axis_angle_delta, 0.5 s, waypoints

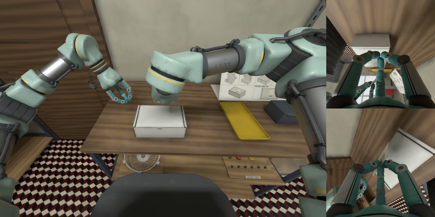R 498 2 190, 67 3 -74, -74 0 -67, 0, tips 0 -9 147, 6 3 146, -5 3 146. L 541 173 142, 0 -42 -91, 86 46 -21, 4, tips 0 10 147, 9 -5 147, -9 -5 147. Base. Head 1 42. Camera 110 3 472, 74 1 -67, 1 -100 0

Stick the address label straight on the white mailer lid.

right position: -0.4 -0.2 -1.6; rotation: 0.86 0.04 0.51 3.1; gripper: 0.0; thumb: 0.0 1.0 -0.6; index: -1.3 -0.7 -0.8; middle: 1.3 -0.7 -0.9
left position: 0.0 0.0 0.0; rotation: 1.00 0.06 -0.03 0.1; gripper: 0.3; thumb: 0.0 0.0 0.0; index: 0.0 -0.1 0.0; middle: 0.0 0.0 0.0
base: 0.0 0.0 0.0
